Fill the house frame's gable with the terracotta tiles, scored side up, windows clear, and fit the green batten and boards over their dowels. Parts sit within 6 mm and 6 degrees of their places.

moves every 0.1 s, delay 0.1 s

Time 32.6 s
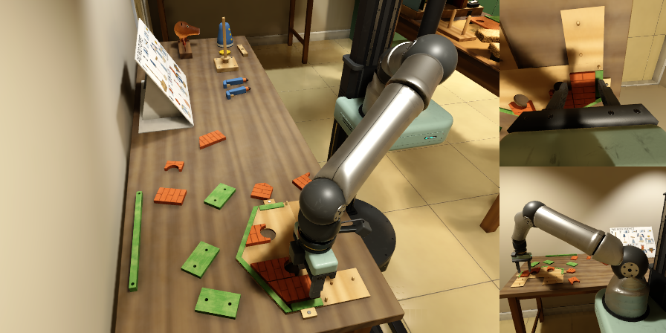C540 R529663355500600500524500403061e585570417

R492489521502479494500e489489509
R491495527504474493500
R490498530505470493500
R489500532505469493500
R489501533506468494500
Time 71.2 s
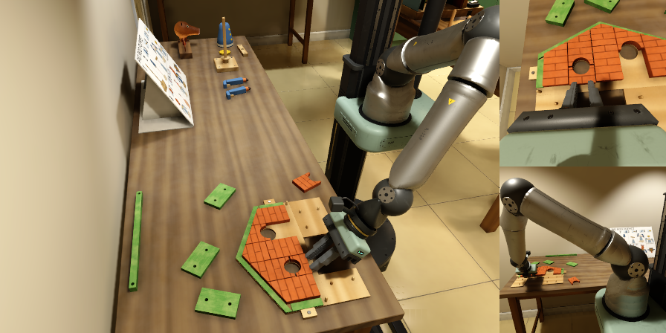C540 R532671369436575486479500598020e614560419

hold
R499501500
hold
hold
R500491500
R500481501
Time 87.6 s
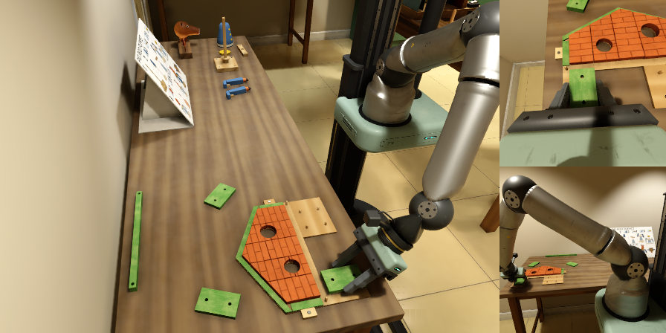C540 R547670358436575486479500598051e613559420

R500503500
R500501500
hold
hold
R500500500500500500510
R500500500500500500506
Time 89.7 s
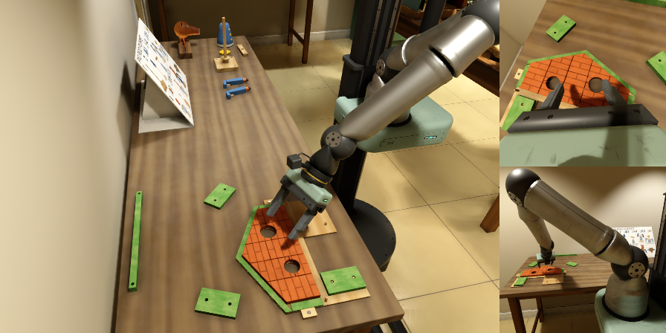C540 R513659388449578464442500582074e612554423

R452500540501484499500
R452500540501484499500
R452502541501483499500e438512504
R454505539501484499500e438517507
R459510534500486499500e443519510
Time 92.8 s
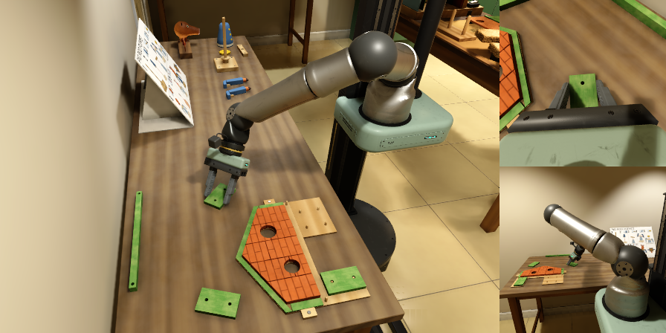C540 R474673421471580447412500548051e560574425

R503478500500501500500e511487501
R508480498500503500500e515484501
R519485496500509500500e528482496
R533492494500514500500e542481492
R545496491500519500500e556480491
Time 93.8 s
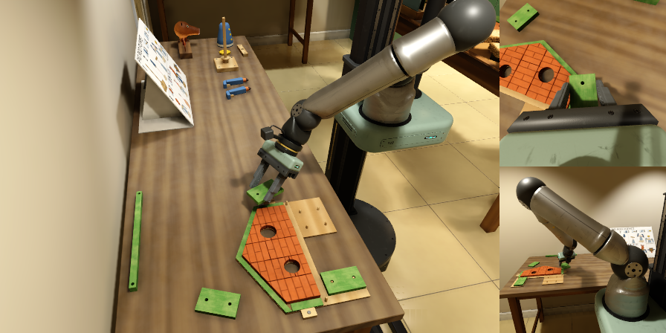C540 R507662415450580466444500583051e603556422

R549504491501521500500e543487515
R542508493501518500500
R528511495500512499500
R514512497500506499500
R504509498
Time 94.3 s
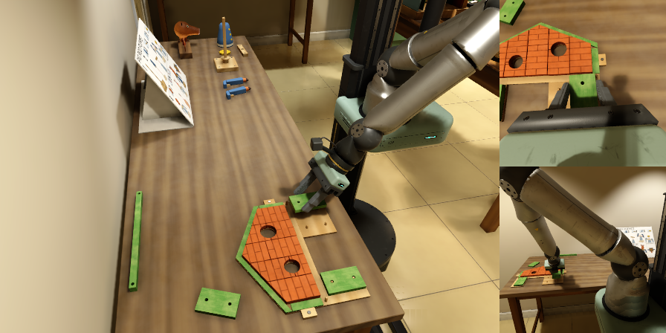C540 R531665411441580486477500597051e625551428

R501504499
hold
hold
R500502500
R499503500
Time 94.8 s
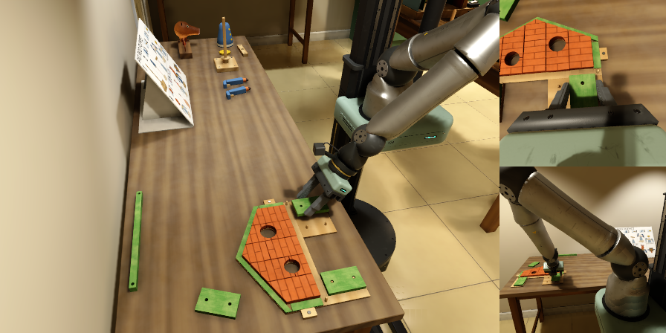C540 R532668410441580487479500598051e626553426

R499504500
R500505500
R501505500
R501505500
R500505500
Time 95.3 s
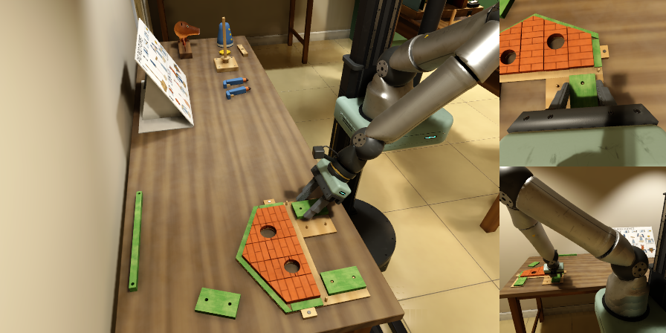C540 R532670410441580487479500598051e626555425

R500504500
hold
hold
R500500500500500500510
R500500500500500500506
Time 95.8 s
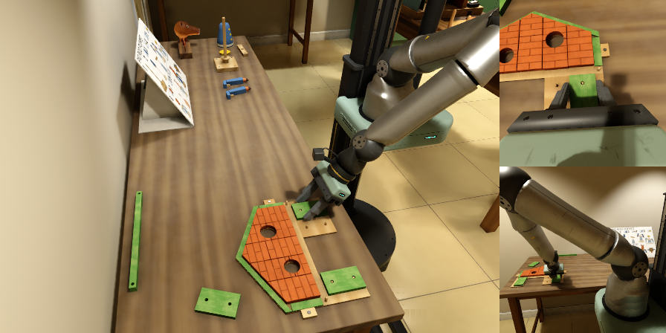C540 R532671410441580487479500598059e627557424

hold
hold
R499495500
R500485500
R499478499500499500500
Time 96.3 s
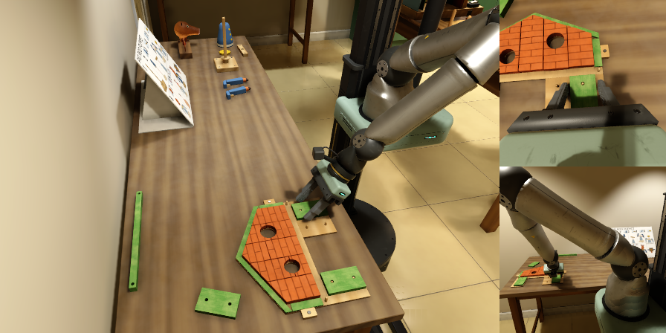C540 R532669410441580487479500598057e627556424

R496476495500497500500
R488480485500493501540
R479487472499487502540
R471494461499481502540
R465498453499476502515
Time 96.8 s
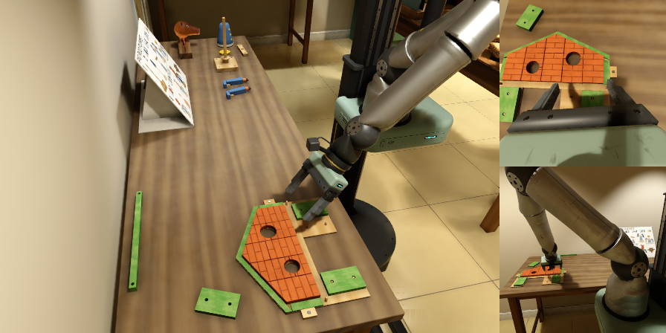C540 R525659401443579478464500593102e620547430

R462499449498474502500
R462500448498474502500
R462500448498474502500
R462500448497473502500e455528486
R462501448497473501500e452533487
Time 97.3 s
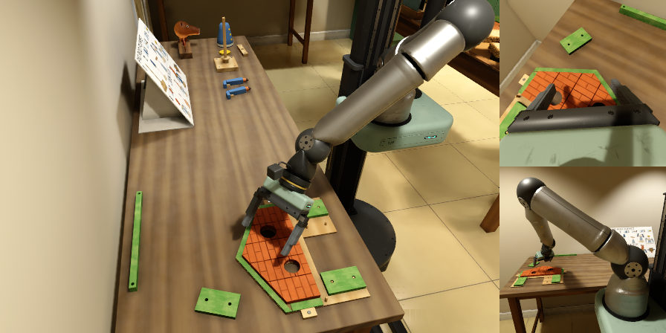C540 R503659373457576451424499565108e599556422

R462502447497474501500e447537490
R464505450497475501500e446541494
R468511457497478501500e448545498
R476514468497483500500e458542501
R487516481498490500500
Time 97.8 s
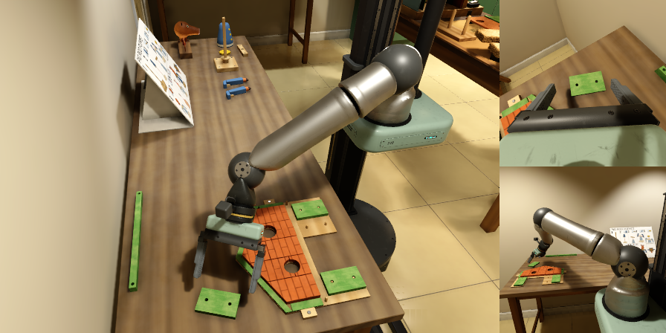C540 R482663347484573433403500523108e567582418

R495513491498496500500
R499508497499499500500
R500504499
hold
hold
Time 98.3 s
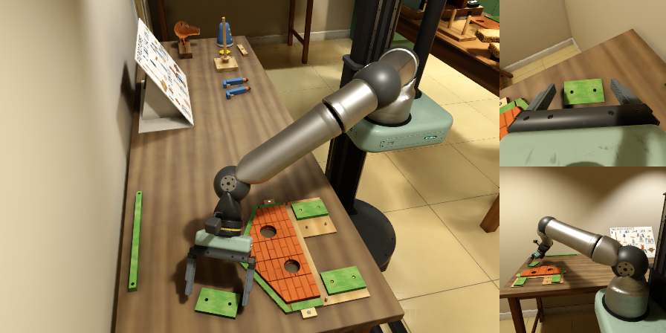C540 R481667344487572432402500519108e564587418

hold
R501507500
R501513499
R500513499
R499508500
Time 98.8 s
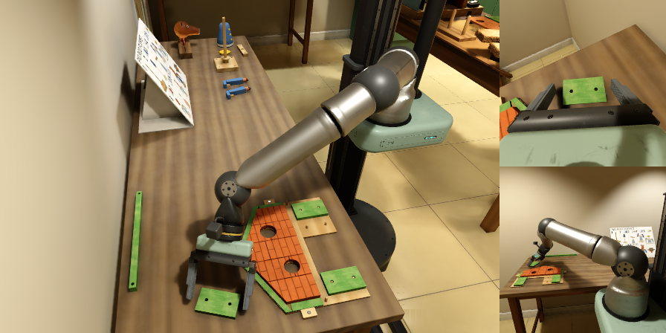C540 R481671344487572432402500519108e563589418

R500504501
hold
hold
R500500500500500500460
R500500500500500500460
R500500500500500500460
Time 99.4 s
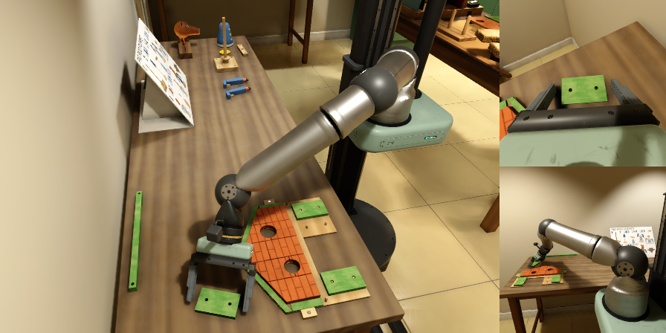C540 R481672344487572432402500519108e563590418

R500500500500500500460
R500500500500500500490
R500500500500500500490
R500500500500500500490
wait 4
R500491500
R500482500
R502478502500499500500
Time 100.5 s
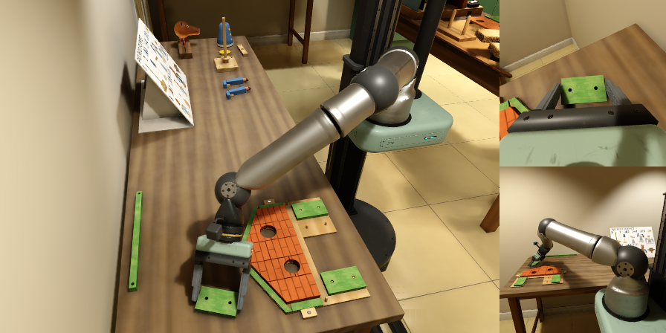C540 R481670344487572432402500519085e563589418

R506480506500498500500
R516485515500496500500e514478501
R528491525500495500500e520472501
R537496533500493500500e520468504
R543499539500491499500e521467507
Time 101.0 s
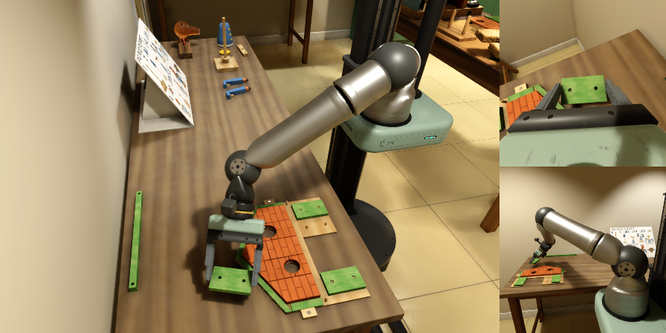C540 R491661352491572431401500513085e569577419

R546501542501490499500
R547501543501490500500
R547501542500490500500
R547500542500490499500e516477510
R546501542501491499500e516480510
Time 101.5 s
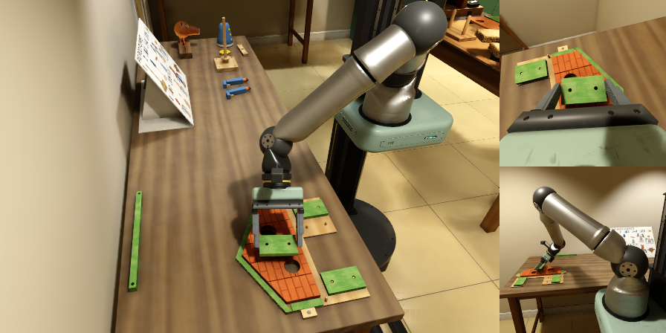C540 R519661378504571430400499494085e582557425

R545502541501491499500e513481511
R541505538501491500500e508486509
R535508532500492500500e505493504
R523511521500495499500
R511512510501497499500
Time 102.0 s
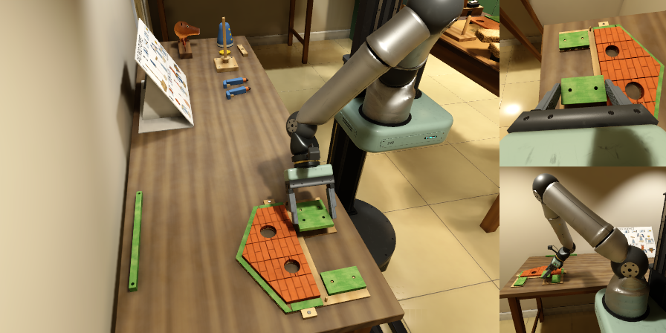C540 R538664395513572432402500481085e586551429

R504509504
R501505501
hold
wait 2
R500501500
R501503500
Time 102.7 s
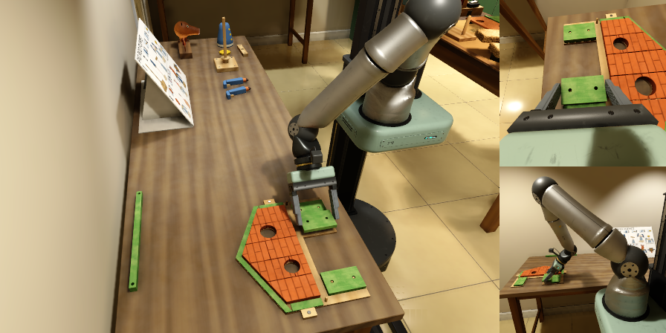C540 R540667396515572432402500479085e585553428

R500504500
R500504500
R500505500
R500506500
R500505500
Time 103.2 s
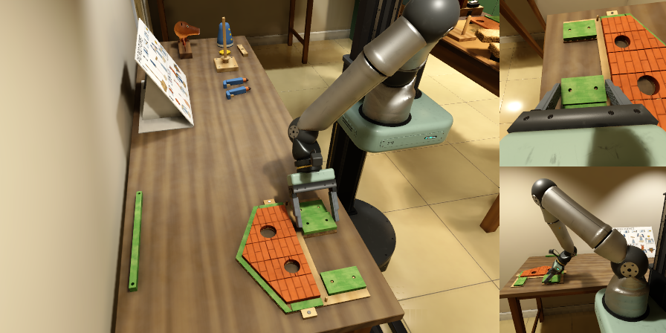C540 R540669396515572432402500479085e585554427

R500503500
hold
hold
R500500500500500500510
R500500500500500500506
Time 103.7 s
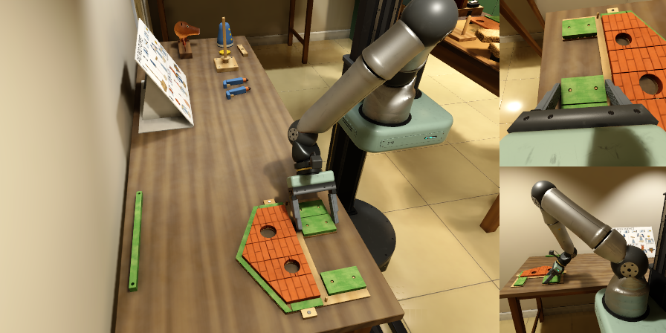C540 R540671396515572432402500479085e584556426

hold
hold
R500498500
R500489500
R500477500
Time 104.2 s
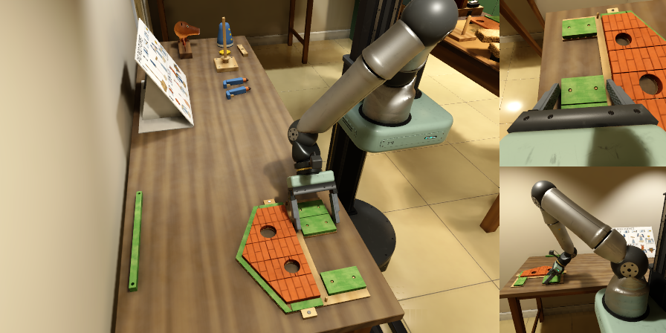C540 R540670396515572432402500479091e585554427

R500465501
R500460500500500500520e515471523
R500467500e514478518
R500479499
R500490500
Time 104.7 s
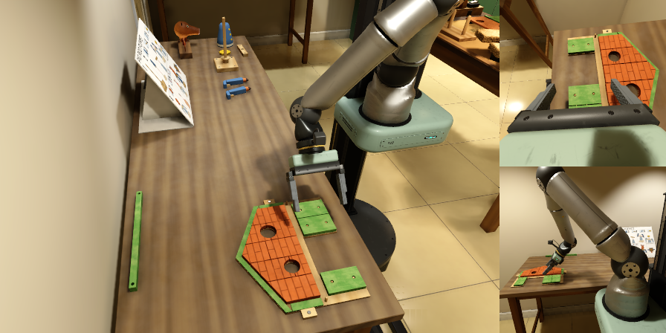C540 R540653396515572432402500479110e590542436

R500497500
hold
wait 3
R499500499
R494501496500501502500
R484504492500503504500e495503498
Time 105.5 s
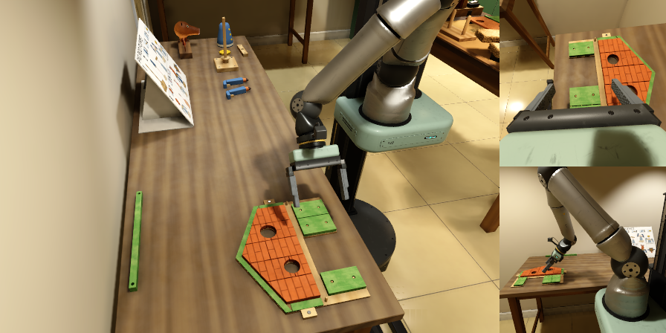C540 R540651396514572432402500479110e591541437

R473506486501505506500e490506497
R461507481502507507500e487508495
R452507476501509509500e483511493
R443507472500512511500e480513493
R436506469500515511500e476515494
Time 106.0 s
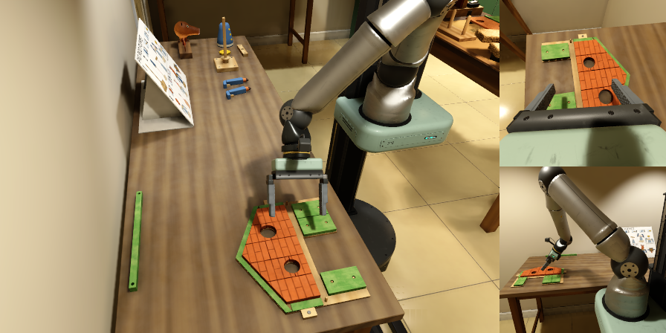C540 R523654388499574433401489489110e585545435

R431505469499518511500e473517495
R427502470498520510500e470519496
R425499473497523509500e468521498
R425496478496525507500e466522500
R427494486494527505500e466523503
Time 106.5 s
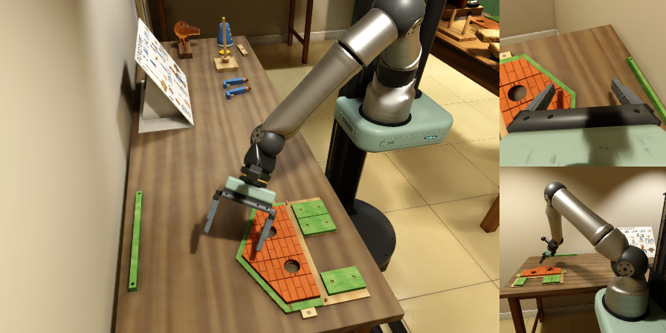C540 R484656372463570439407471524110e569555433

R429493493493529503500e465525505
R434494502492529500500e466525507
R439493510491529498500
R445494517491528496500
R453495521492526494500
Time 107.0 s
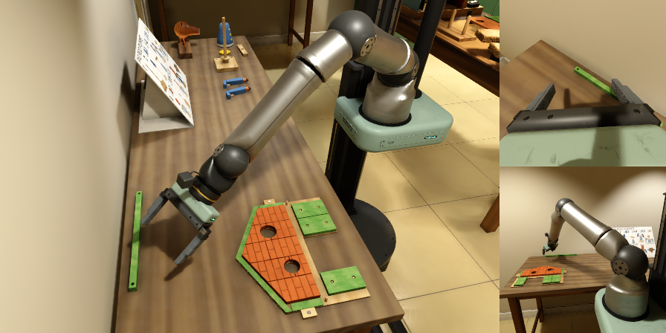C540 R446653370433562459434475571110e549568437

R459496525492524493500
R467496526492522493500
R475498524493519494500
R481498521494515494500
R486499517496511495500
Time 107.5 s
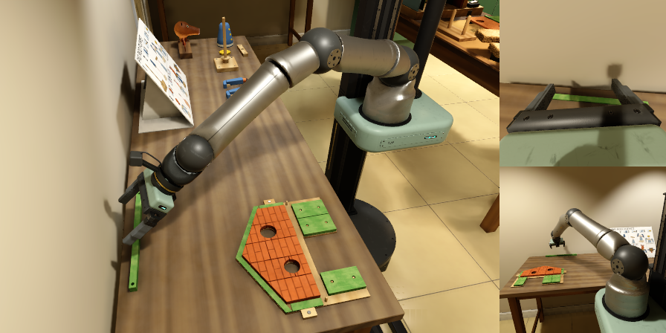C540 R425651385428567482472495596110e535580446

R491499511497507497500
R497500505
hold
hold
hold
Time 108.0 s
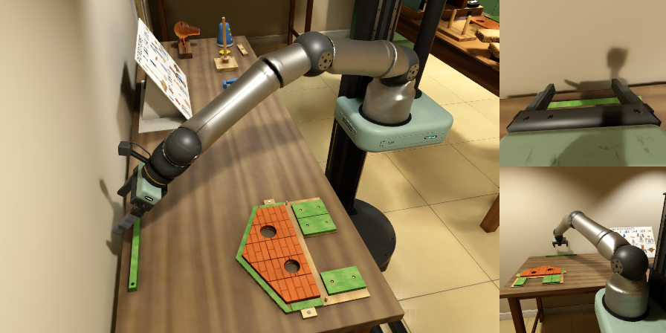C540 R422651389429569486481500598110e533581447

hold
R500501500
R499506500
R499513500
R500525500
R500533499
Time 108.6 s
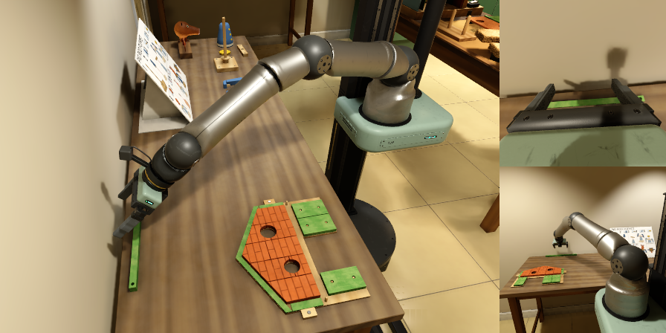C540 R422655389429569486480500598110e533583447

R500529500
R500516500
R500506500
R500503500
hold
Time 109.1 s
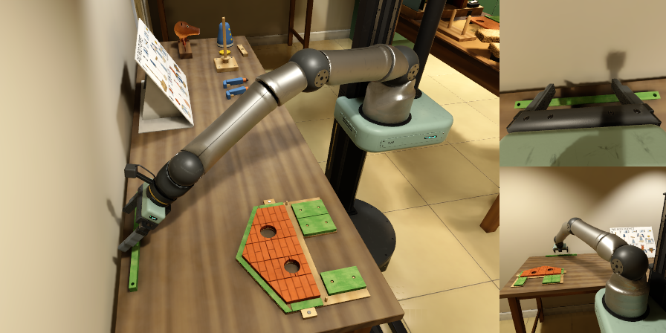C540 R422666389429569486480500598110e532590445

hold
R500505501
R500510501
R500511500
R501508500
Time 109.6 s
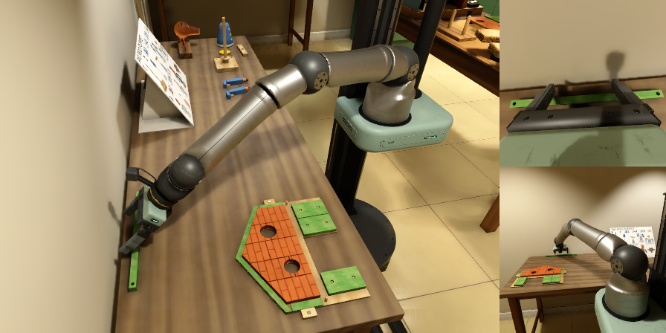C540 R422669389429569486480500598110e532592445

R504506501
R507503502
R511500502
R515501503
R519501504
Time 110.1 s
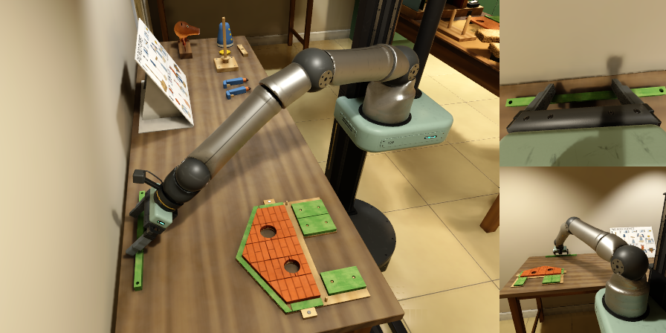C540 R427670390429569486480500598110e535587442

R523500505
R526500506
R528500506
R529500506
R529500506
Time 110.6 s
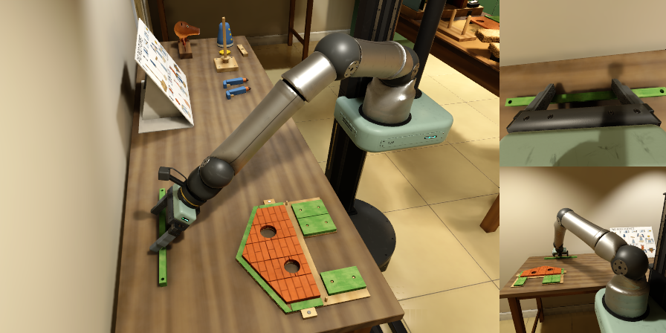C540 R440670393429569485480500598110e545578436

R526501506
R522500505
R516501504
R509500503
R503499501501500500500
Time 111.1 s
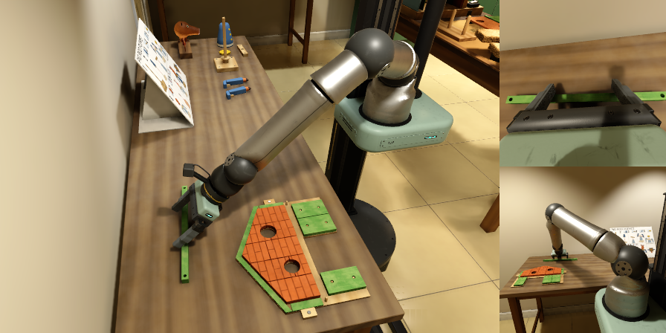C540 R452670395429569486480500598110e560573426

R500498499
R499498499
hold
hold
hold
R500483500
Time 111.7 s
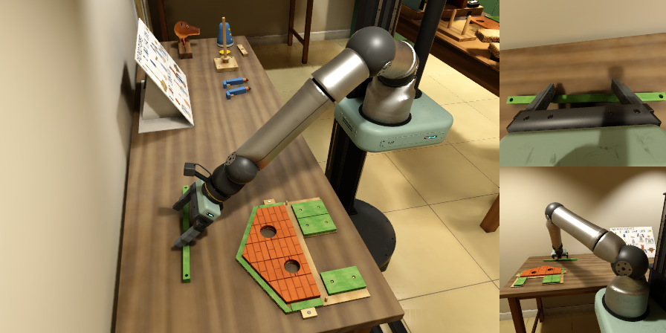C540 R452670395429569486480500598110e560572427

R500466500
R500457501500499499500
R500458500501496497460
R501463501502490495460e476466551
R502469500503483492460e468474561
